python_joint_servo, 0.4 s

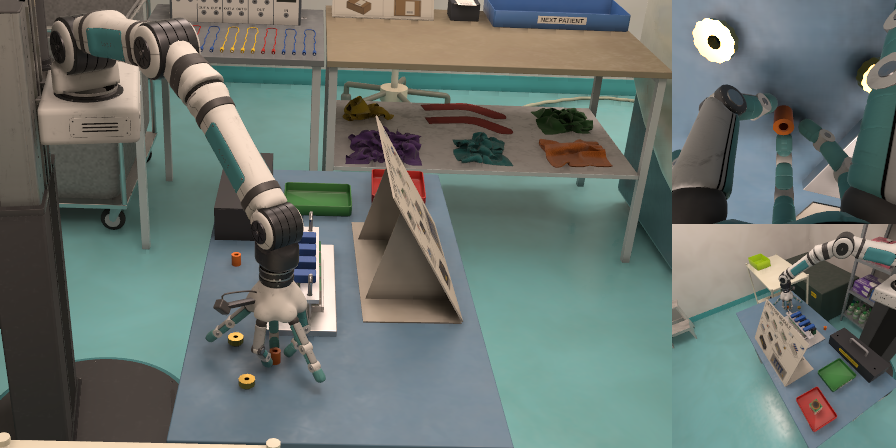R joints 62 71 56 0 53 -113, 388 -611 840, 0 1 -100, 63 78 0, 32, tips 0 -24 147, 112 -36 130, 14 20 147, -14 20 147, -111 -36 131. Torso joints 760. Base. Camera 204 -1991 1802, 18 87 -45, 98 -18 4
arm.servo_j([1.079, 1.242, 0.972, 0.003, 0.930, -1.969])
arm.gripper.move(0.032)
arm.move_thumb(0.000, -0.024, 0.147)
arm.move_index(0.112, -0.036, 0.130)
arm.move_middle(0.014, 0.020, 0.147)
arm.move_ring(-0.014, 0.020, 0.147)
arm.move_little(-0.111, -0.036, 0.131)
torso.move(0.760)
base.move(0.000, 0.000, 0.000)

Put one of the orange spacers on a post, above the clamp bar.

arm.servo_j([1.079, 1.241, 0.974, 0.003, 0.930, -1.969])
arm.gripper.move(0.016)
arm.move_thumb(0.000, -0.017, 0.146)
arm.move_middle(0.011, 0.015, 0.146)
arm.move_ring(-0.011, 0.015, 0.146)
arm.move_little(-0.113, -0.037, 0.129)
